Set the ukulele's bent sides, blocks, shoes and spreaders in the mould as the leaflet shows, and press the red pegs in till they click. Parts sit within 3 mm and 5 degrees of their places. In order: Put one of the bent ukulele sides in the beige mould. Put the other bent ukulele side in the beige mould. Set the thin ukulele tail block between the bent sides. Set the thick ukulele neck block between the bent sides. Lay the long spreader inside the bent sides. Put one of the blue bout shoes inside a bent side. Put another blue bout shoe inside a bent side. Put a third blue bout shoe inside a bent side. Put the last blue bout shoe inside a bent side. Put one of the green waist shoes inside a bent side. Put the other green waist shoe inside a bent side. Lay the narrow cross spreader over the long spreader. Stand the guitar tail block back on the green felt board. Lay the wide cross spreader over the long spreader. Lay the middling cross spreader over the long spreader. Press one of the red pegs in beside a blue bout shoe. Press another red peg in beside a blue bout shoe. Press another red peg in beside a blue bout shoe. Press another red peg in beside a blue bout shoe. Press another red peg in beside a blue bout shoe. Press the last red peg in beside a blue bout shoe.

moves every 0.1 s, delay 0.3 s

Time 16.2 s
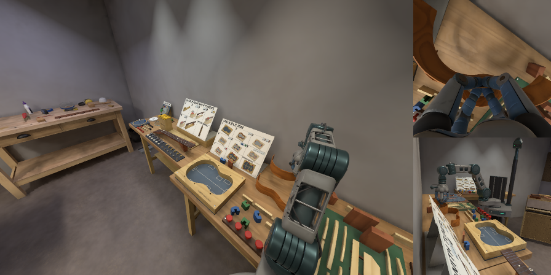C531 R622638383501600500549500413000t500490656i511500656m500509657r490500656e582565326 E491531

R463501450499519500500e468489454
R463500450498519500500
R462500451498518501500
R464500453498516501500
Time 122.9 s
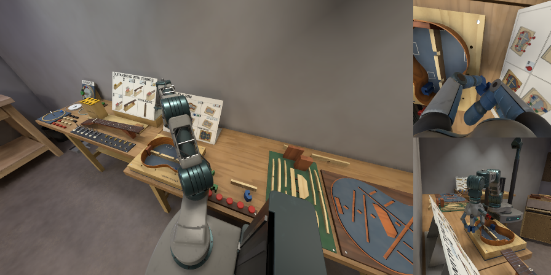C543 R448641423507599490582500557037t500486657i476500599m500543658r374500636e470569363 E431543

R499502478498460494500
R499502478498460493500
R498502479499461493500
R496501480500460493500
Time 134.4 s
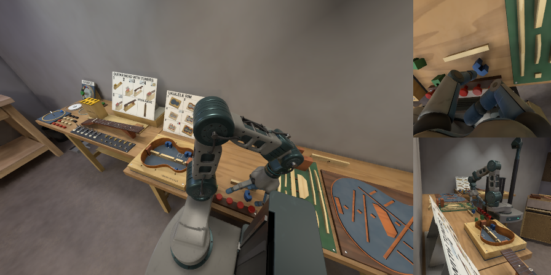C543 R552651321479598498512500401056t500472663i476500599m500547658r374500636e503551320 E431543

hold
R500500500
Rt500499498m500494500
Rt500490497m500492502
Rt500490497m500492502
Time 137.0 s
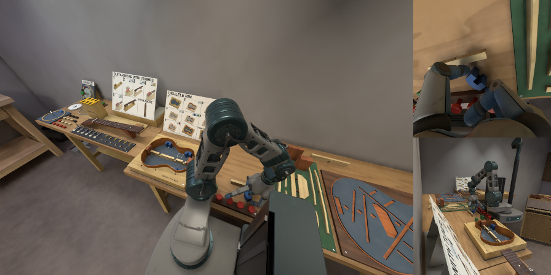C543 R552664322480598497513500401050t500453657i476500599m500522658r374500636e511552321 E431543

Rt500503500m500494499
Rt500504500m500492498
Rt500505500m500491497
Rt500506499m500490495
Rt500507499m500490494
Rt500508498m500491495
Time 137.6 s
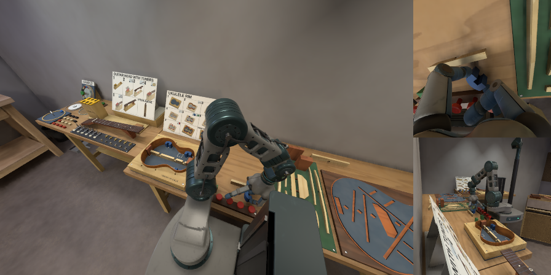C543 R552663322480598497513500401038t500458658i476500599m500515659r374500636e511552321 E431543

hold
hold
R500488500
R500474500
R498458502500499500500
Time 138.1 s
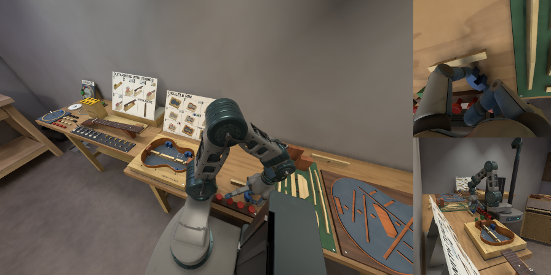C543 R552663322480598498513500401037t500459658i476500599m500515658r374500636e511552321 E431543

R494449507500498501500
R484453521499494502500
R472464536499490503500
R462480546499487503500
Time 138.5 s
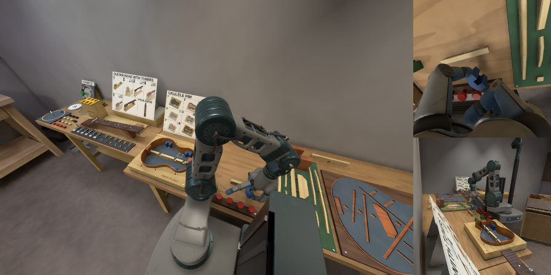C543 R552651323480598497514500401037t500459658i476500599m500515658r374500636e504551320 E431543

R457492548499485504500
R451499545499484504500
R447500540499483504500
R442500533499483504500
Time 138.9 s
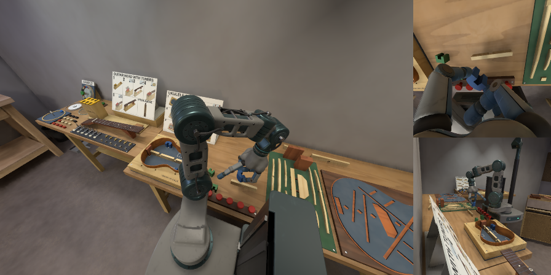C543 R540638338478597493529499404037t500459658i476500599m500515658r374500636e490550321 E431543

R439501528499482504500
R437501523499481504500
R435501518499481504500
R434500515498481504500
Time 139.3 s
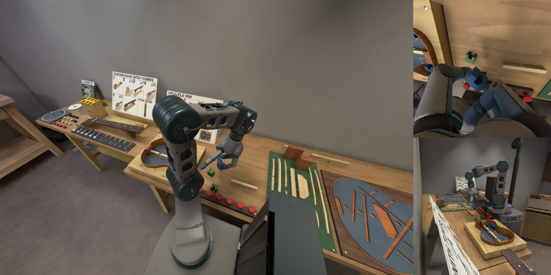C543 R517638353476596485551499414037t500459658i476500599m500515658r374500636e481550321 E431543

R434500513498482503500
R434501512498482503500
R433501509498482503500
R433501507498483503500e488501506
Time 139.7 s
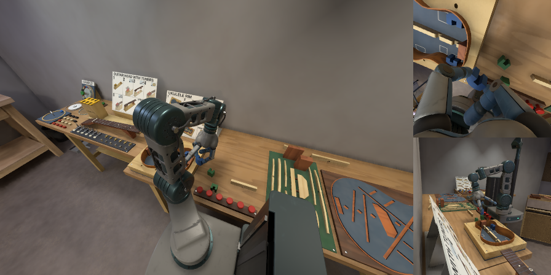C543 R491638360478594476572499431037t500459658i476500599m500515658r374500636e471550319 E431543

R433501505498485503500
R435501503497487503500
R439501502498488502500
R450501502499491502500
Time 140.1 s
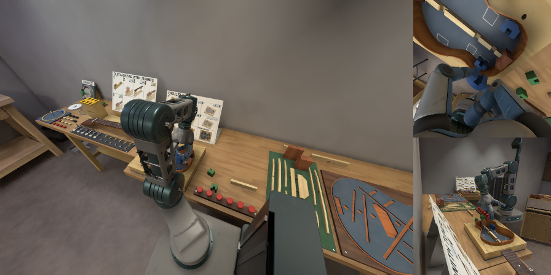C543 R463638364483593467587499451037t500459658i476500599m500515658r374500636e464550320 E431543

R464501501499494502500
R481501501
R493501500
hold
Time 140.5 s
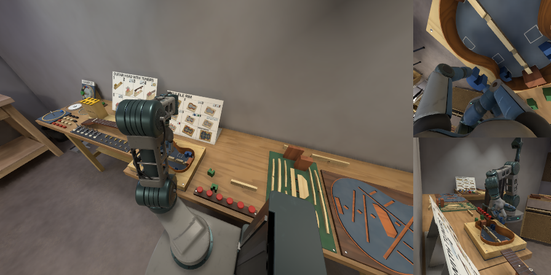C543 R441638365487592462594499465037t500459658i476500599m500515658r374500636e458552326 E431543

hold
hold
B505500500
B517500500
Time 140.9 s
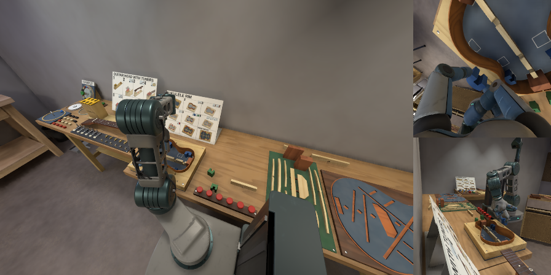C543 R438638365487591462594500466037t500459658i476500599m500515658r374500636e457553327 E431543

B530500499
B536500499
B531500499
B518500499
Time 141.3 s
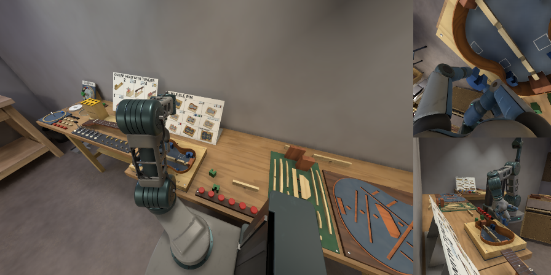C543 R437638365486591462594500466037t500459658i476500599m500515658r374500636e458553327 E431543

hold
hold
hold
hold
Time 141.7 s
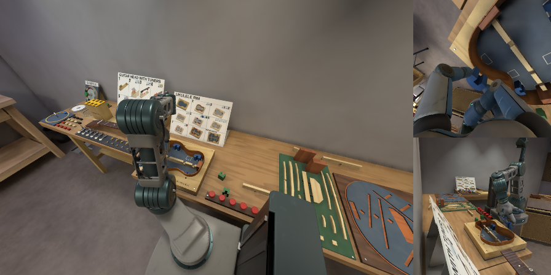C543 R438638365486591462594500466037t500459658i476500599m500515658r374500636e457553327 E431543

R500508500
R501517500
R500526500
R501530500
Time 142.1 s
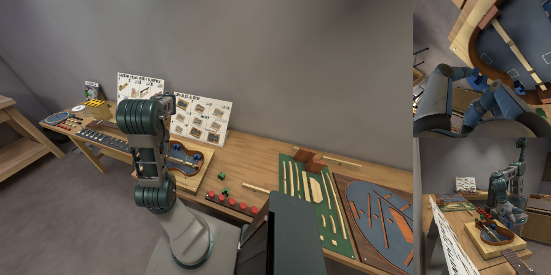C543 R438639365486591462594500466037t500459658i476500599m500515658r374500636e457553327 E431543

R501531499
R501530499
R501524500
R501517500
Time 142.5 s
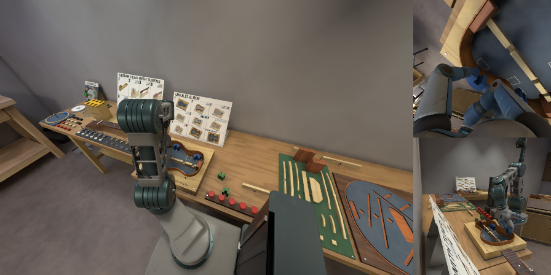C543 R438650365486591461594500466037t500459658i476500599m500515658r374500636e456554330 E431543

R500508500
hold
hold
R500500500
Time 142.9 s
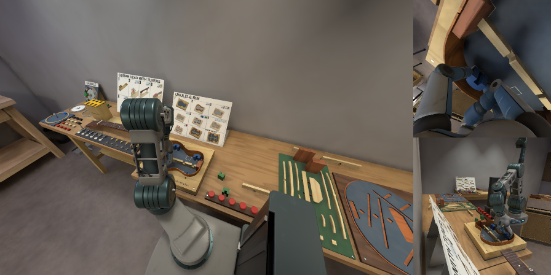C543 R438659365486591461594500466037t500459658i476500599m500515658r374500636e455556334 E431543

hold
R499501498
R497503495501501500500
R497504494
R497503493
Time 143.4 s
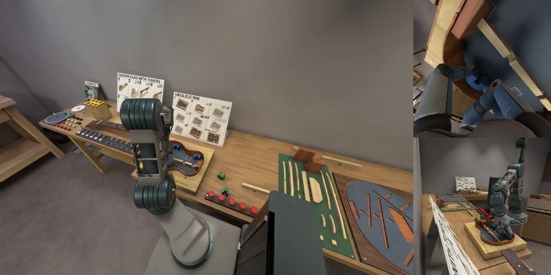C543 R438659365486591462594500466037t500459658i476500599m500515658r374500636e455556334 E431543

R498502495
R499501497
R499500498
R499500498
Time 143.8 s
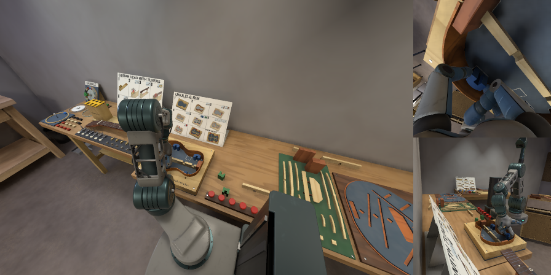C543 R437661362486592463594500465037t500459658i476500599m500515658r374500636e454555333 E431543

hold
R500501498
R500501498
R500501499
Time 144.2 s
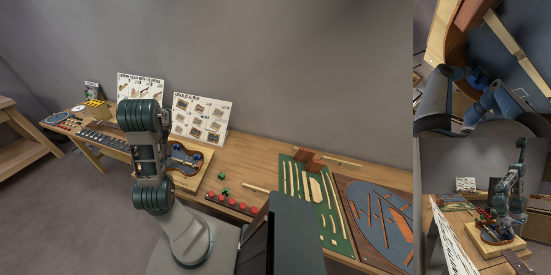C543 R436661362486592463594500465037t500459658i476500599m500515658r374500636e454555332 E431543

R500501500
R500501500
hold
hold
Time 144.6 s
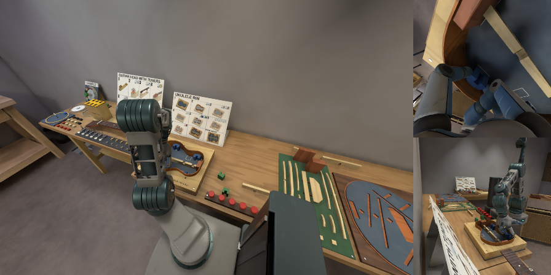C543 R437661361486592463594500465037t500459658i476500599m500515658r374500636e454555332 E431543

Rt500489500m500504500
Rt500483499m500506500
Rt500480499m500507500
Rt500493500m500503500
